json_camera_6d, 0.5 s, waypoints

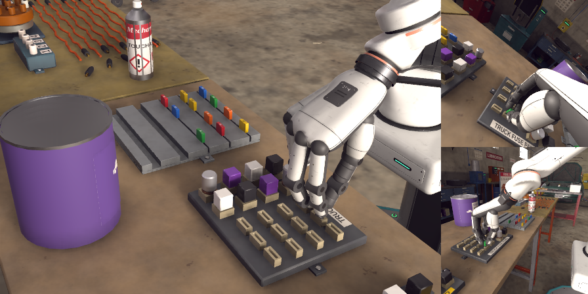R 155 80 817, -7 87 48, -85 20 -49, 1, tips 21 56 176, 33 78 178, 9 78 177, -15 61 79, -31 60 72. Base. Camera 532, 2 -85 -52
{"arm": {"position": [0.155, 0.080, 0.817], "rotation": [0.524, 0.442, -0.728, -0.849, 0.205, -0.487], "gripper": 0.001, "thumb": [0.021, 0.056, 0.176], "index": [0.033, 0.078, 0.178], "middle": [0.009, 0.078, 0.177], "ring": [-0.015, 0.061, 0.079], "little": [-0.031, 0.060, 0.072]}, "base": [0.000, 0.000, 0.000]}

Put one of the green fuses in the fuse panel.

{"arm": {"position": [0.156, 0.087, 0.822], "rotation": [0.521, 0.443, -0.729, -0.851, 0.205, -0.484], "gripper": 0.002, "thumb": [0.021, 0.054, 0.176], "index": [0.033, 0.079, 0.178], "middle": [0.008, 0.079, 0.177], "ring": [-0.014, 0.061, 0.080], "little": [-0.031, 0.060, 0.072]}, "base": [0.000, 0.000, 0.000]}
